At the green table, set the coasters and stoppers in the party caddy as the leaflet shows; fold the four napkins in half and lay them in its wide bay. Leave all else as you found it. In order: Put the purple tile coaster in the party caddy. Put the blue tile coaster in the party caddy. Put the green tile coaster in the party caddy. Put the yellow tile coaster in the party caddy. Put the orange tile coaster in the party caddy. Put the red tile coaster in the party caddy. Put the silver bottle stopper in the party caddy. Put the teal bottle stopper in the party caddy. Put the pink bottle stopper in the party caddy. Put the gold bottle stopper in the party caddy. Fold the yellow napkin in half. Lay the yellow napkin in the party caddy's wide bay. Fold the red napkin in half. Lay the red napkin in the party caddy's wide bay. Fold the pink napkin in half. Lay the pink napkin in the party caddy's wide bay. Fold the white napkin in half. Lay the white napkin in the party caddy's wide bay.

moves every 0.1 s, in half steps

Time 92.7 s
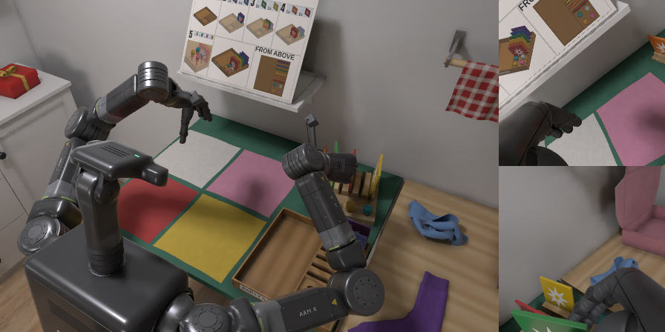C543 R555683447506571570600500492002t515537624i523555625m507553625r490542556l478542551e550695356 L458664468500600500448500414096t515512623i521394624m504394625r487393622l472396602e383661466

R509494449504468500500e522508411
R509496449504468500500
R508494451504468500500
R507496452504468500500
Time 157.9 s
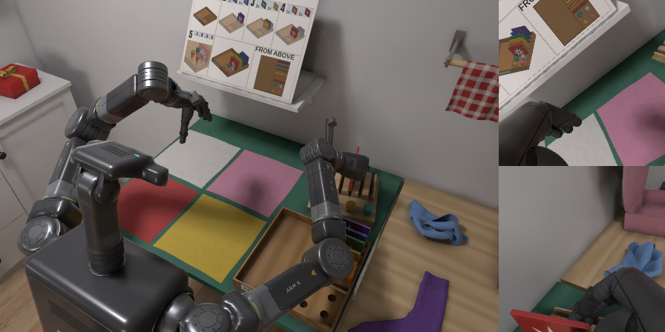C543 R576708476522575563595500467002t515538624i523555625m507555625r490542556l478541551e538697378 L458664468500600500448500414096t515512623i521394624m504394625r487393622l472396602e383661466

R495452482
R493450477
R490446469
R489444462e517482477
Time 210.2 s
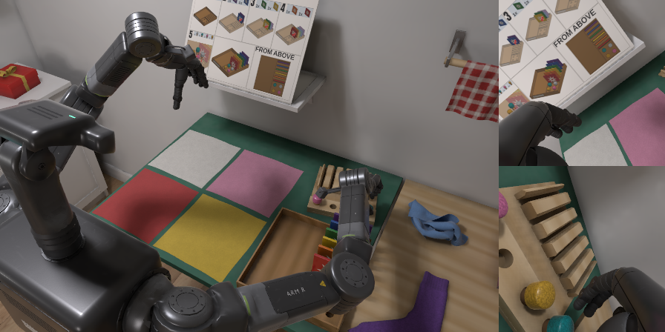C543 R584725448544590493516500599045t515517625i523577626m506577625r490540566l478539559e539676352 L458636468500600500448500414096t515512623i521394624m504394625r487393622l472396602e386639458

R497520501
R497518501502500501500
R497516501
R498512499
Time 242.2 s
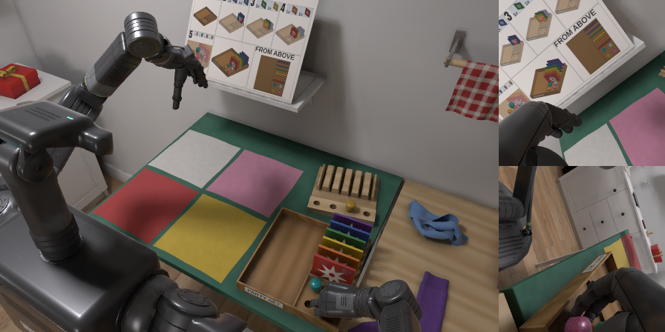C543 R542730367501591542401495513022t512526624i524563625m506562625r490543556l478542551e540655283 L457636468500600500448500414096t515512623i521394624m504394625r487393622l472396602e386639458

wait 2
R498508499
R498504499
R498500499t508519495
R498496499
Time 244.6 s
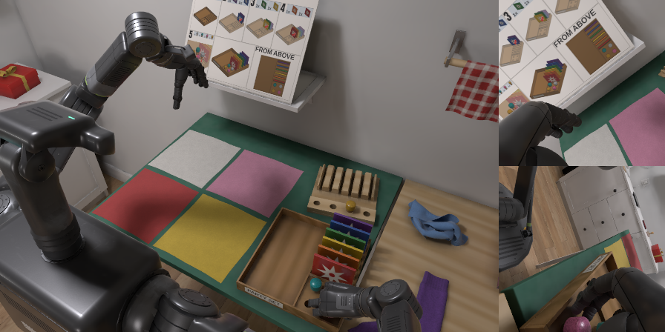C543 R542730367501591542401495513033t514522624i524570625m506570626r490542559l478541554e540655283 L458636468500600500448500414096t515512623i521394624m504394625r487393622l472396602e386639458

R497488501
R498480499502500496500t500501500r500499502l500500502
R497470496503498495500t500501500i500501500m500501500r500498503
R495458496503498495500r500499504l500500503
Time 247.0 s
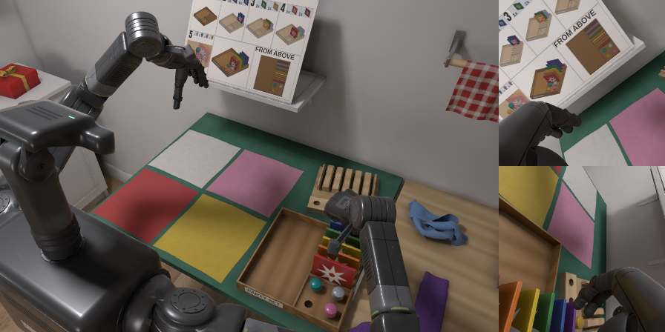C543 R555697409536590524444500583045t515517624i524576625m506577625r490540566l479540560e547663303 L458636468500600500448500414096t515512623i521394624m504394625r487393622l472396602e386639458

R522502576501542498500
R523500577501542498500
R522502575499542497500
R522502576499542497500
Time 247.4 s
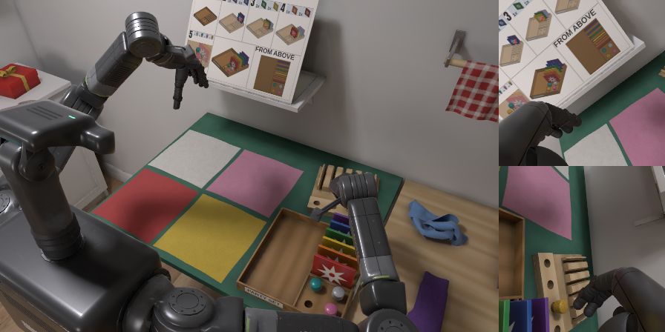C543 R560698425541590513471500596045t515517624i524576625m506577625r490540566l479540560e548667321 L458636468500600500448500414096t515512623i521394624m504394625r487393622l472396602e386639458

R522502576501542498500
R522502576501542498500e486502595
R521506572499540497500
R520512565499534497500
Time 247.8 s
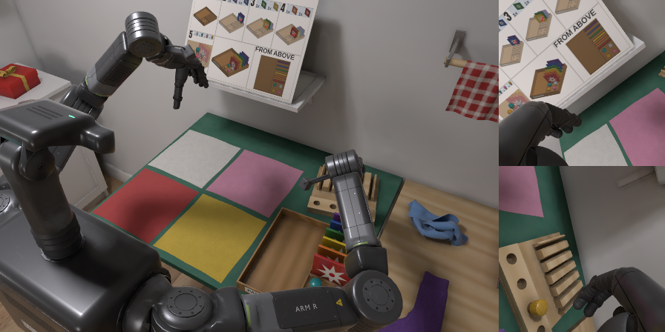C543 R565699441543590500500500600045t515517624i524576625m506577625r490540566l479540560e546668340 L458636468500600500448500414096t515512623i521394624m504394625r487393622l472396602e386639458

R517524554499528497500
R514536540499520497500
R512548530501512498500
R509558518
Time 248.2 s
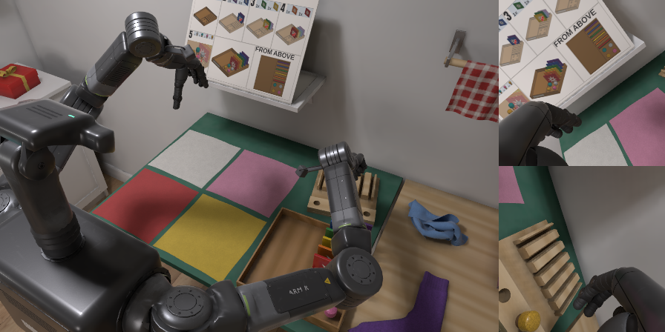C543 R569706450543590493515500599045t515517624i524576625m506577625r490540566l479540560e541671352 L458636468500600500448500414096t515512623i521394624m504394625r487393622l472396602e386639458

R507564512
R505562509
R504558506
R502550505
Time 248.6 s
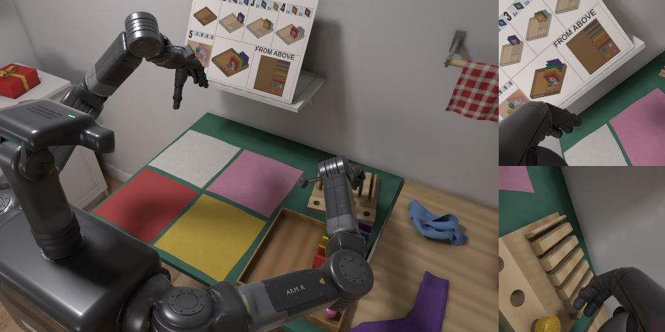C543 R570719452543590493516500599045t515517624i524576625m506577625r490540566l479540560e539676354 L458636468500600500448500414096t515512623i521394624m504394625r487393622l472396602e386639458

R501540503
R499532502
R498528499
R498522499
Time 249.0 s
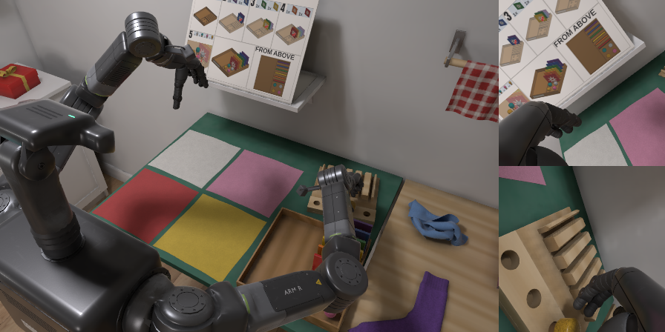C543 R571727453543590493515500599045t515517624i524576625m506577625r490540566l479540560e537679355 L458636468500600500448500414096t515512623i521394624m504394625r487393622l472396602e386639458

R498514499
R498510499
R499506497
hold
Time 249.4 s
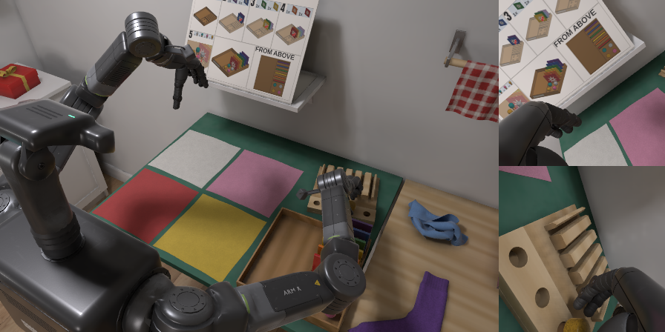C543 R571730453543590493515500599045t515517624i524576625m506577625r490540566l479540560e536681355 L458636468500600500448500414096t515512623i521394624m504394625r487393622l472396602e386639458

hold
R498496499
hold
Rt500503500i500497500m500497500
Rt500505500i500495500m500495500
Ri500495500
Rt500504500i500495500m500495500
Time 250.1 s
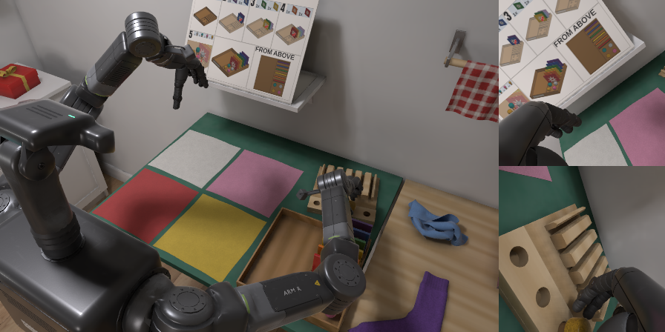C543 R571730453543590493515500599036t515521624i524572625m506572625r490540566l479540560e536681355 L458636468500600500448500414096t515512623i521394624m504394625r487393622l472396602e386639458

Rt500504500i500495500m500495500
Ri500495500m500495500
Rt500504500i500495500m500495500
Rt500504500i500495500m500495500
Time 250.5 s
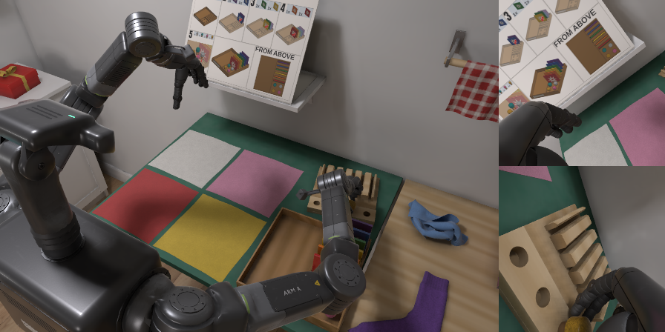C543 R571730453543590493515500599027t515525624i524566625m506567625r490540566l479540560e536681355 L458636468500600500448500414096t515512623i521394624m504394625r487393622l472396602e386639458

Rt500501500i500495500m500495500
Rt500502500i499499500m500499500
Rt500507499i499498499m500499499r500500499l500500499
Rt501512497i499497498m500497498r500500497l500500497
Rt501513497i499495498m500496498
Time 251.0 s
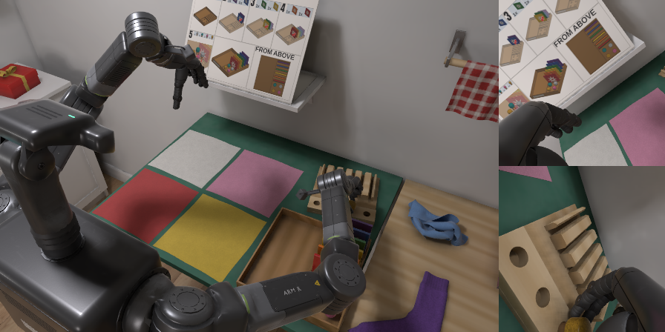C543 R571730453543590493515500599024t515526625i524565625m506565625r490540565l479540558e536681355 L458636468500600500448500414096t515512623i521394624m504394625r487393622l472396602e386639458

Rt501512497i499493498m500494498r500500497l501500497
Rr500500497l501500498
Rr500500497l500500498
Rr500500497l500500498
hold
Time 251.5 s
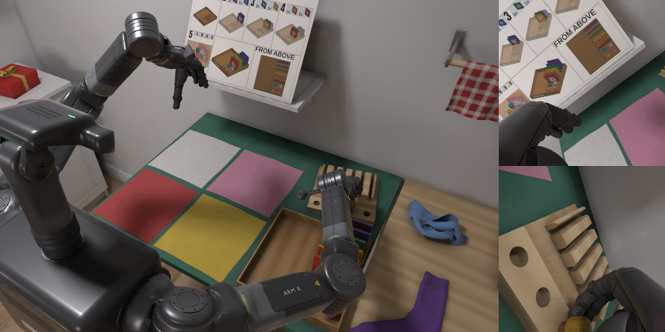C543 R571730453543590493515500599023t515526624i524565625m507565625r490540560l479540554e536681355 L458636468500600500448500414096t515512623i521394624m504394625r487393622l472396602e386639458

R498494499r500501497l500501498
R498492499
R499488497e504490502
R499484497m499494498r499501498l500501498e505488503
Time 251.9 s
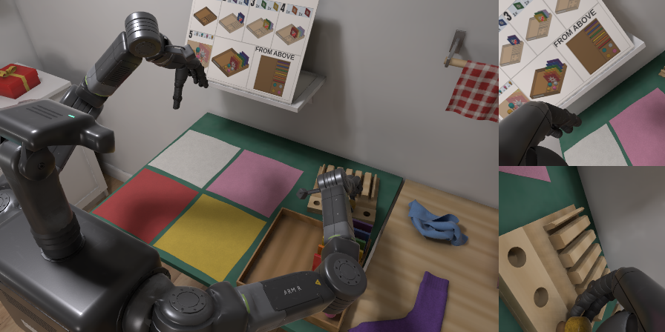C543 R571729453543590493515500599023t515526624i524565625m507565625r490541558l479541553e537680355 L458636468500600500448500414096t515512623i521394624m504394625r487393622l472396602e386639458

R499478497
R496474498
R497466496r500502499
R498460495
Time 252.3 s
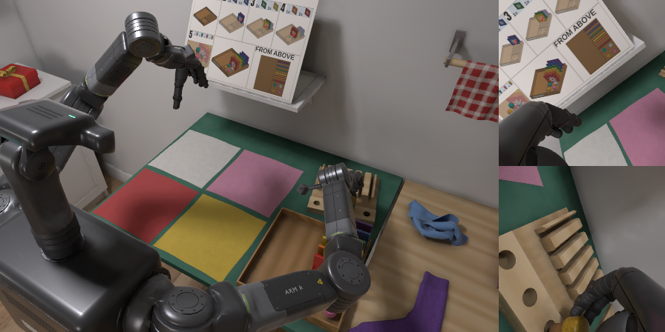C543 R571723452543590493515500599023t515526624i524565625m506564625r490542556l478542551e538678354 L458636468500600500448500414096t515512623i521394624m504394625r487393622l472396602e386639458

R496454494
R496446494
R493436492500502500500
R492432489
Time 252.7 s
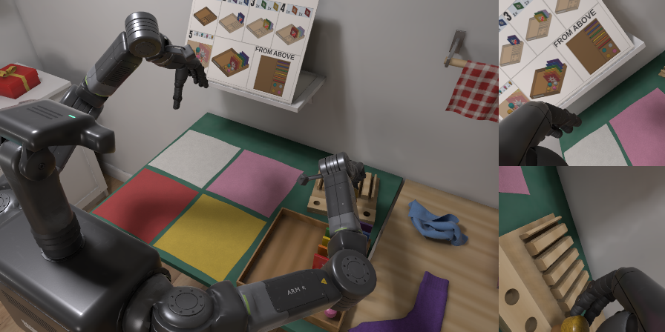C543 R570712451543590493516500599023t515526624i524565625m506563625r490543556l478542551e540674353 L458636468500600500448500414096t515512623i521394624m504394625r487393622l472396602e386639458

R491430487498498499500
R489436481498494499500
R484446473500490500500
R478460461500482500500
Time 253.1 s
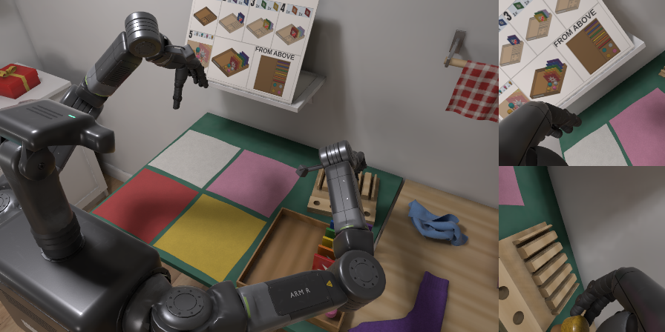C543 R568700447544590495511500599023t515526624i524565625m506563625r490543556l478542551e542670349 L458636468500600500448500414096t515512623i521394624m504394625r487393622l472396602e386639458

R473474450500474500500e523490438
R469484439499468502500e523490427
R467492434499464502500
R463494432499462502500
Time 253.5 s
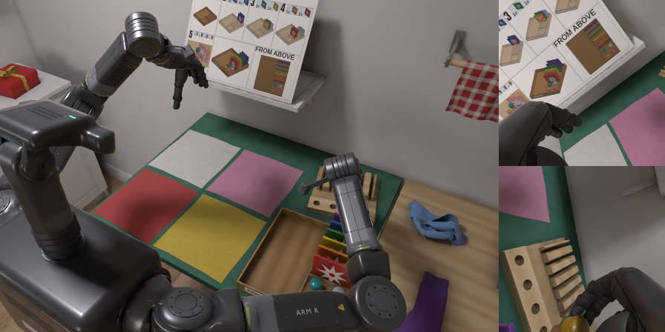C543 R562698435544590505487500599023t515526624i524565625m506563625r490543556l478542551e547668334 L458636468500600500448500414096t515512623i521394624m504394625r487393622l472396602e386639458

R463496432500462500500
R463496432500460500500
R463496432499460502500
R463496432499460502500
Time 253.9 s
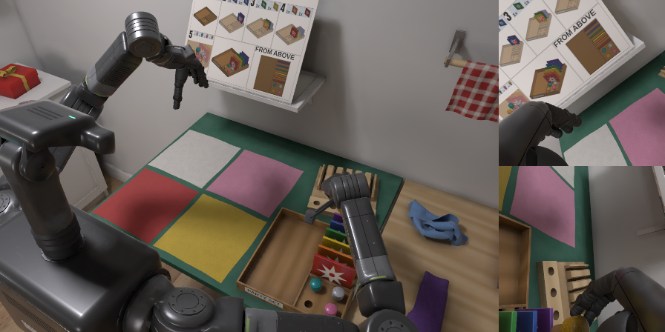C543 R554697421541590517460500592023t515526624i524565625m506563625r490543556l478542551e549666318 L458636468500600500448500414096t515512623i521394624m504394625r487393622l472396602e386639458

R466496436499462502500
R468496436499464502500
R468496436499464502500
R465494433500462500500
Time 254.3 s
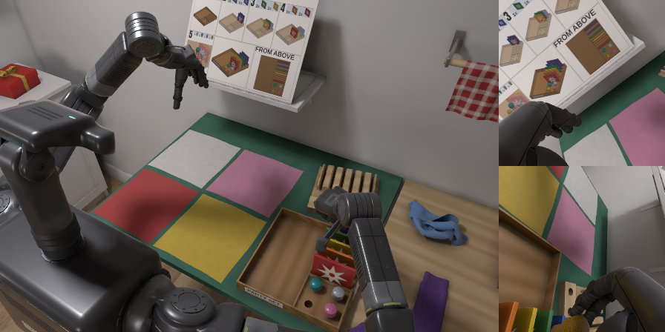C543 R548696408535590527438500578023t515526624i524565625m506563625r490543556l478542551e547663303 L458636468500600500448500414096t515512623i521394624m504394625r487393622l472396602e386639458

R465494433500462500500
R465494433499460502500
R465496433499460502500
R465496433499460502500
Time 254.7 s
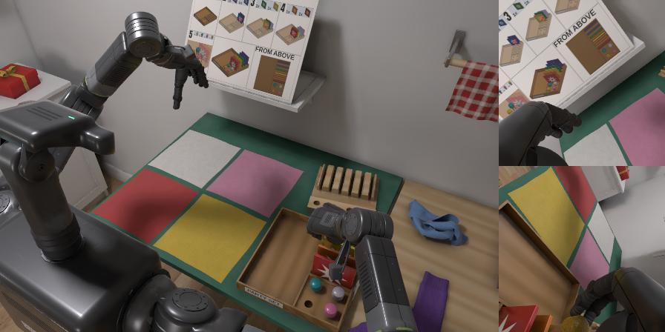C543 R540696395526590536418500558023t515526624i524565625m506563625r490543556l478542551e544658291 L458636468500600500448500414096t515512623i521394624m504394625r487393622l472396602e386639458

R465496433499462502500
R465496433499462502500
R465496433500462500500
R468496436500462500500
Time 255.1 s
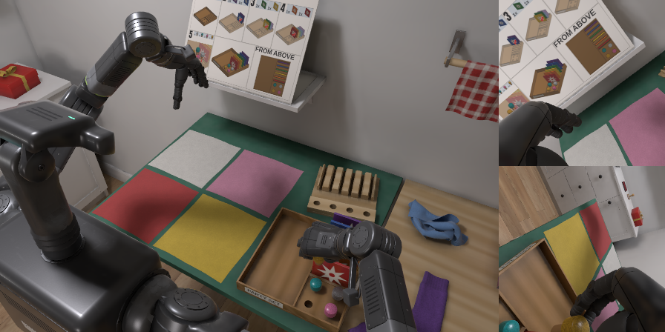C543 R533695381515590542406500534023t515526624i524565625m506563625r490543556l478542551e540651282 L458636468500600500448500414096t515512623i521394624m504394625r487393622l472396602e386639458

R472504443499466502500
R476514453499470502500t500512497m500496499
R482526467498478499500
R488536479498486499500
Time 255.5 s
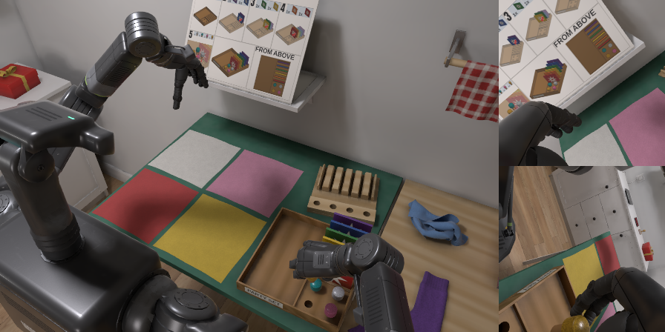C543 R529699372507590543401500515023t514527624i524565625m506564625r490543556l478542551e537647277 L458636468500600500448500414096t515512623i521394624m504394625r487393622l472396602e386639458

R495548491
R498554499500496500500
R500552504500498500500
R500548504
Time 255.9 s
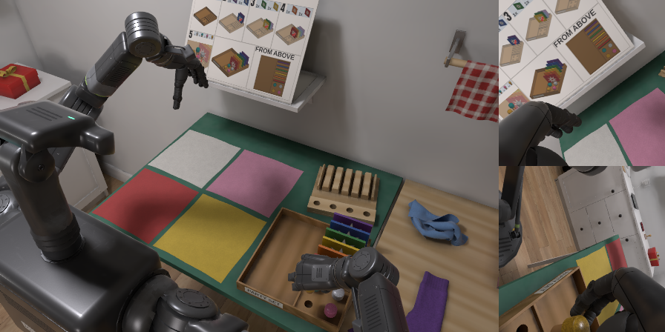C543 R529710372505590543401500513022t514527624i524565625m506564625r490543556l478542551e538649278 L458636468500600500448500414096t515512623i521394624m504394625r487393622l472396602e386639458

R501542503
R501540503
R500532504
R498528504
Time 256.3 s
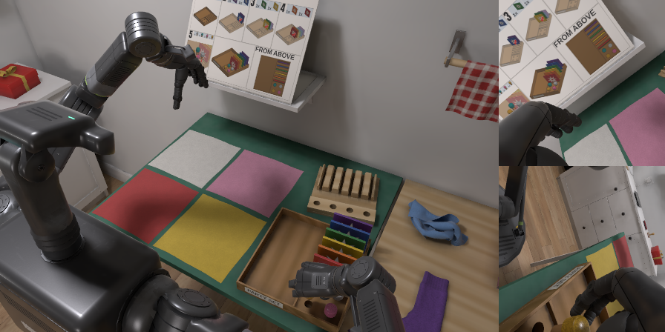C543 R529718373505590543401500513022t514527624i524565625m506564625r490543556l478542551e539652280 L458636468500600500448500414096t515512623i521394624m504394625r487393622l472396602e386639458

R499520502
R499516502
R499510502
R499506502
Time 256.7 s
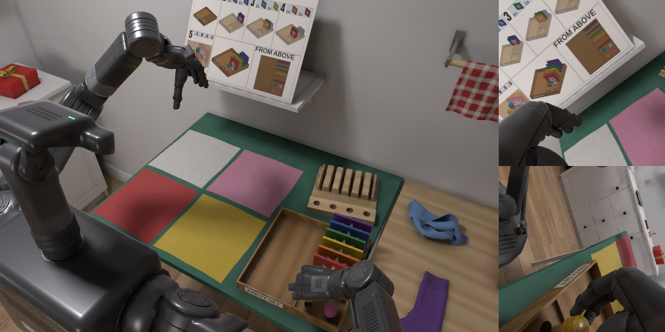C543 R529722374505590543401500513022t514527624i524565625m506564625r490543556l478542551e540653281 L458636468500600500448500414096t515512623i521394624m504394625r487393622l472396602e386639458

hold
R498498499
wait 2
R498498499497500501500
R498498499495500502500t502511498m500495498
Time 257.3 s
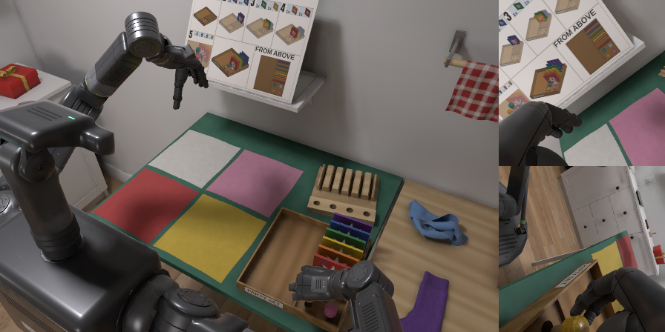C543 R529722373505590543401500513022t514527624i524565625m506564625r490543556l478542551e540653282 L458636468500600500448500414096t515512623i521394624m504394625r487393622l472396602e386639458

R499498502492500503500
R499498502488500503500
R499498502487500505500
R501498503487500505500
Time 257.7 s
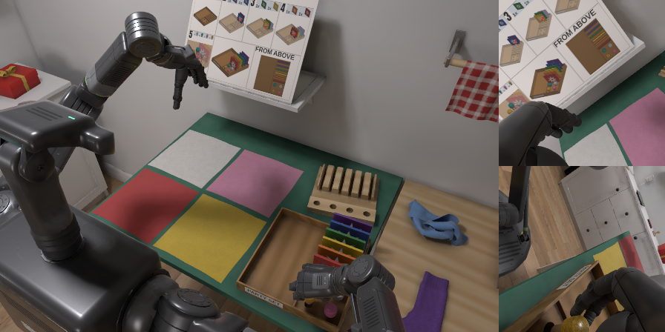C543 R530723373503593536401498513023t515527624i524565625m506564625r490543556l478542551e541656284 L458636468500600500448500414096t515512623i521394624m504394625r487393622l472396602e386639458

R499498502486500507500
R499498502487500505500
R499498502489500504500
R500498500492500503500
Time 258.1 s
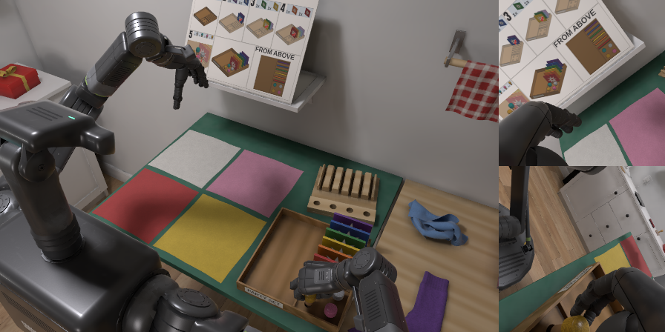C543 R530723373499596528401496513023t515527624i524565625m506564625r490543556l478542551e543659288 L458636468500600500448500414096t515512623i521394624m504394625r487393622l472396602e386639458

R498498499
hold
hold
R496500498
R496502498
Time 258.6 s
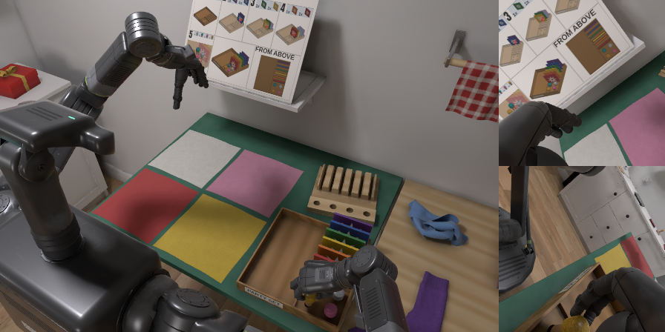C543 R530723373498597525401495513023t515527624i524565625m506564625r490543556l478542551e543660288 L458636468500600500448500414096t515512623i521394624m504394625r487393622l472396602e386639458

R498504499
R498504499
R498504499
R498504499
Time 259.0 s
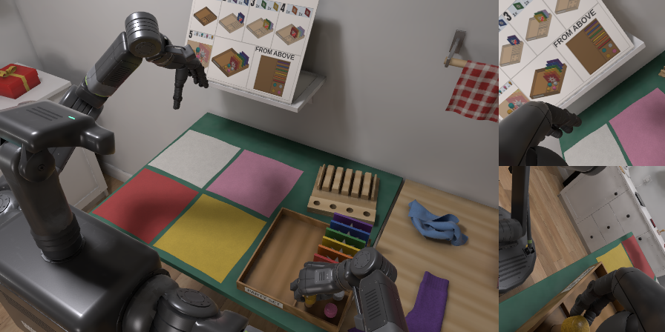C543 R530724373498597525401495513023t515527624i524565625m506564625r490543556l478542551e543660289 L458636468500600500448500414096t515512623i521394624m504394625r487393622l472396602e386639458

R498504499
R498502499
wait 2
R498502499t502518495i499491498m500493497
R498504499t502521493i498489497m500491496
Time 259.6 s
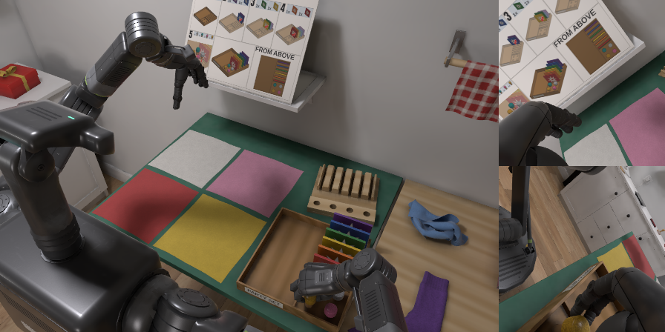C543 R530725373498597526401495513022t515527624i524564625m506563625r490543556l478542551e543660289 L458636468500600500448500414096t515512623i521394624m504394625r487393622l472396602e386639458

R498508499t502522493i498488497m500490496
R498510499
R498512499
R498514499
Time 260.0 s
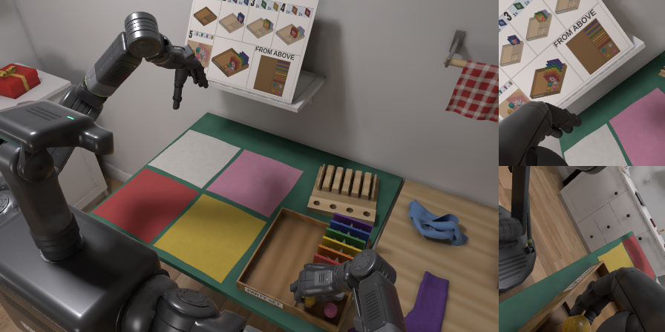C543 R530726373498597526401495513021t514528624i524564626m506563625r490543556l478542551e543661289 L458636468500600500448500414096t515512623i521394624m504394625r487393622l472396602e386639458

R498516499
R498518499
R498520499
R498522499
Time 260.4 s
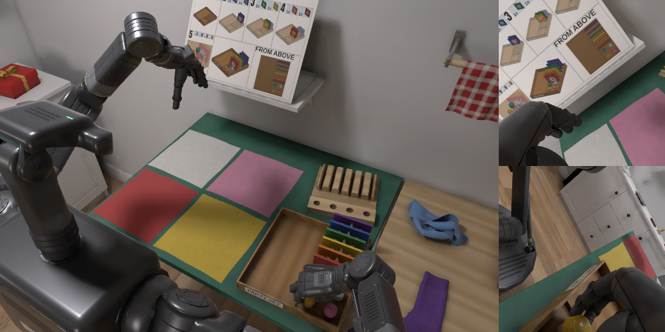C543 R530727373498597526401495513021t513528624i524564625m506563625r490543556l478542551e543661289 L457636468500600500448500414096t515512623i521394624m504394625r487393622l472396602e386639458

R499522497
R501522498t505522493
R500522500
R500522500
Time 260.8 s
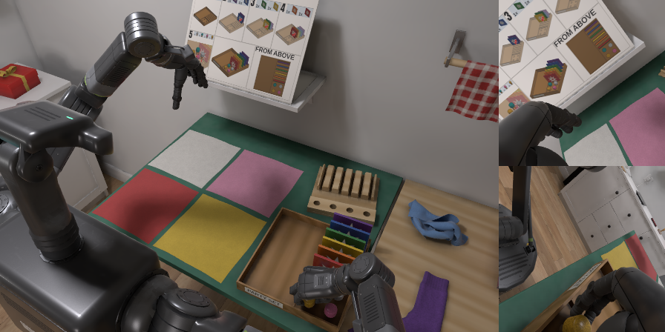C543 R530729373498597526401495513021t513528624i524564625m506564625r490543556l478542551e543662289 L457636468500600500448500414096t515512623i521394624m504394625r487393622l472396602e386639458

R498520499e502500505
R498520499
R499520497t503521494
R499522497
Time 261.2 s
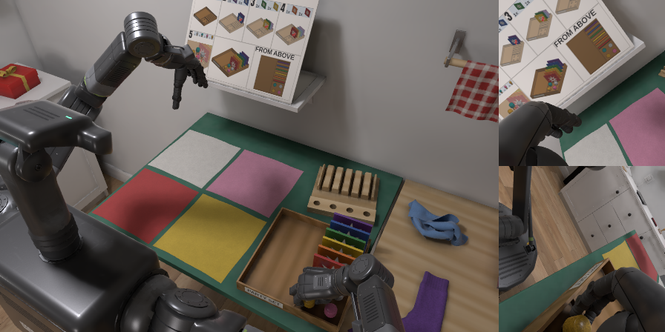C543 R530730374498596526401495513021t513528624i524564625m506563625r490543556l478542551e543661290 L457636468500600500448500414096t515512623i521394624m504394625r487393622l472396602e386639458

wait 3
R501516498
R499512497
R499508497
R498502499
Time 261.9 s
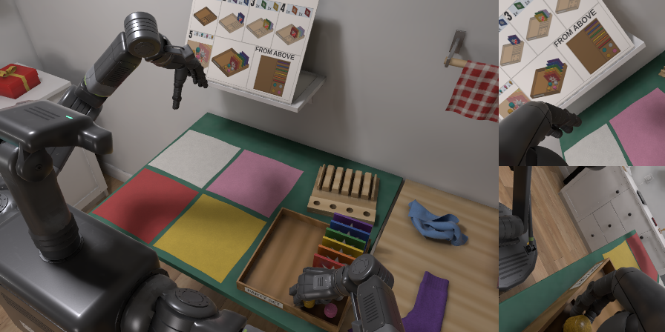C543 R530730373498597526401495514021t513528624i524564625m506564625r490543556l478542551e543661290 L457636468500600500448500414096t515512623i521394624m504394625r487393622l472396602e386639458

R498498499
R498494499
R498490499
R498488499
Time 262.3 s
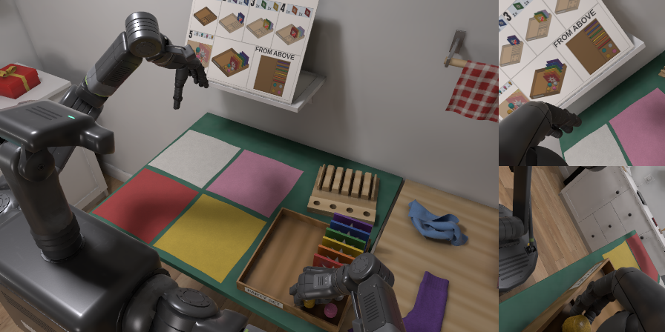C543 R530729373498597525401495513022t513528624i524564626m506564625r490543556l478542551e543661290 L458636468500600500448500414096t515512623i521394624m504394625r487393622l472396602e386639458

hold
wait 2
R498496499
R498498499
hold
